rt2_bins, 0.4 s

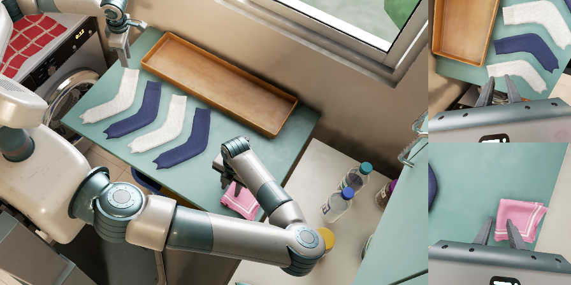R 414 -372 874, -3 -6 -100, -3 -100 6, 40. L 591 184 992, 0 0 -100, -90 -44 0, 29. Base. Camera -97 -544 2205, 42 21 -88, 53 -85 5

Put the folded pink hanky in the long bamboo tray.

0 128 128 128 128 128 128 197 128 128 128 128 128 128 197 128 128 128
